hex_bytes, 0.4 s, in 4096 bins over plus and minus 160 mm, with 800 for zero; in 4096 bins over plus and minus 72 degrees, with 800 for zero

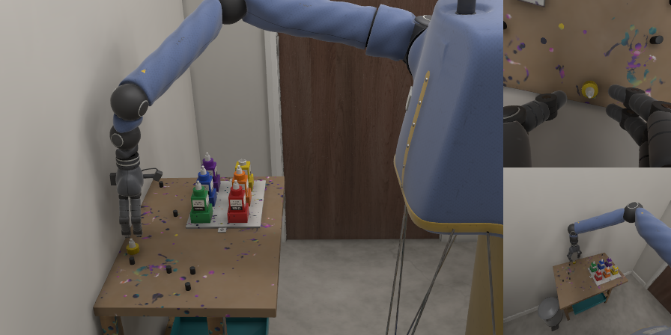R -374 855 1358, -7 100 1, 8 1 -100, 57, tips 0 -40 177, 15 39 178, -15 39 178. Base. Camera 946, -3 46 89, 100 6 0

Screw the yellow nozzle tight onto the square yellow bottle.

77E82F8FE7FE7F47D39F6800800800800800800800800800800800800
